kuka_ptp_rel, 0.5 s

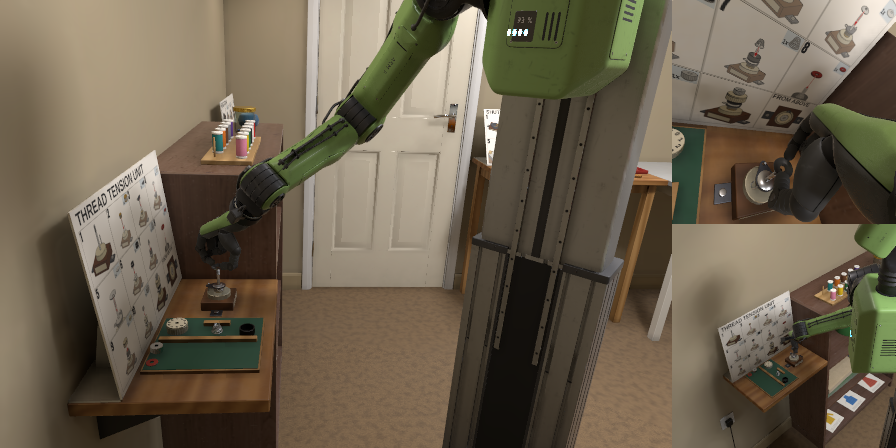R joints -20 41 93 -71 93, 309 -507 80, -1 -3 -100, 21 -98 2, 9, tips 18 30 107, 18 63 108, 7 45 63, -10 43 56. Torso joints 887. Base. Camera 848 272 516, -71 -61 -34, -66 75 4

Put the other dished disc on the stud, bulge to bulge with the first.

PTP_REL {A1 0.58, A2 -0.86, A3 -1.87, A4 1.70, A5 -0.49}
GRIP(0.0)
